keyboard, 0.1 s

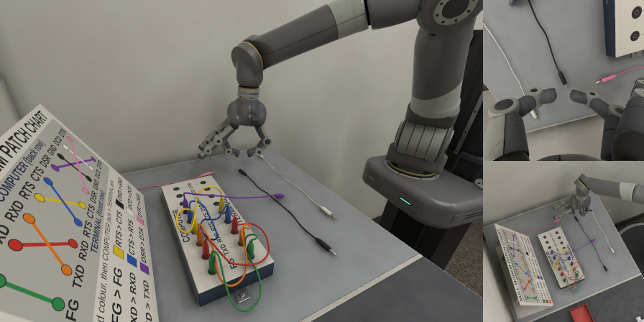R 10 326 669, -6 100 -2, -99 -6 -13, 22, tips 0 -24 158, 30 125 157, 0 21 161, -30 125 157. Base. Camera 1213, 1 46 89, 100 -1 0

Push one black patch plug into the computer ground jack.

-
